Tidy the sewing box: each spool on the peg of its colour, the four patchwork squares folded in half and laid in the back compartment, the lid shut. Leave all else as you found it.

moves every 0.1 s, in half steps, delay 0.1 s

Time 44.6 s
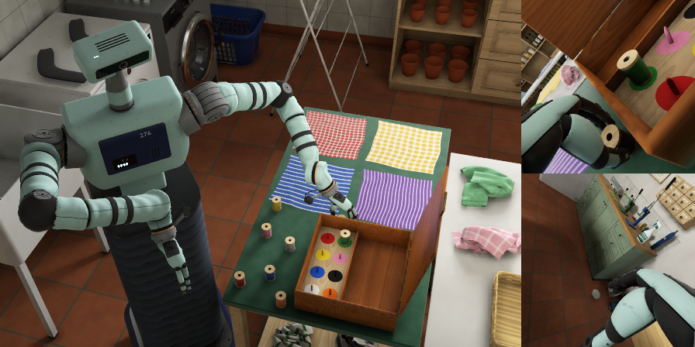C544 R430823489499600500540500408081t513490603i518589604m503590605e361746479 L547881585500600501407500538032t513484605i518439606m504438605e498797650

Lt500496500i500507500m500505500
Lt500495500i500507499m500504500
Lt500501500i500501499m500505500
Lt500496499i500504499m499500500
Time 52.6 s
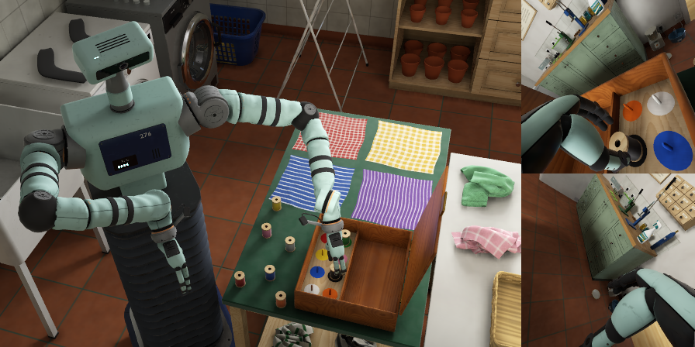C544 R430823489499600500540500408081t513490603i518589604m503590605e361746479 L535865527500600499470501595043t513489605i518433605m503433605e517793616

L456464483502512501500
L442486477502520501500
L427498470500524500500
L415500466500526500500
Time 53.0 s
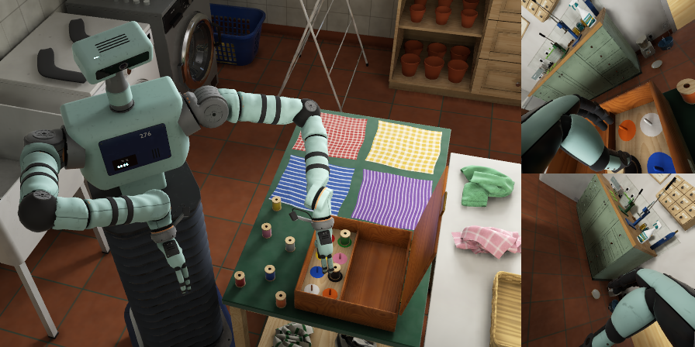C544 R430823489499600500540500408081t513490603i518589604m503590605e361746479 L525859522500600500480500598044t513489605i518433605m503432605e518790615

L409498465499526502500
L409498465499526502500
L420498466500526500500
L432500474500524500500
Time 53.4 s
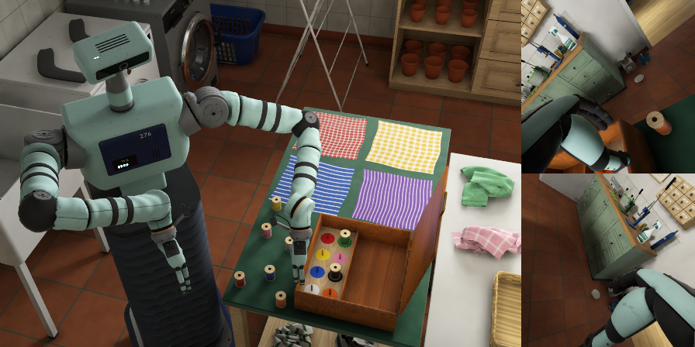C544 R430823489499600500540500408081t513490603i518589604m503590605e361746479 L506860514500600500500500600044t513489605i518433605m503432605e517796609

L448508481500518500500
L466518487500512500500
L478536494
L486552496500502500500
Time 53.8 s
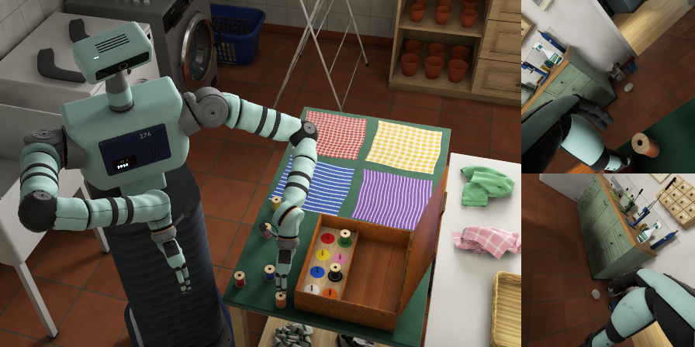C544 R430823489499600500540500408081t513490603i518589604m503590605e361746479 L496864510500600500512500599044t513489605i518433605m503432605e515801603

L491556499
L496548500
L497540501
L496532502500500500500
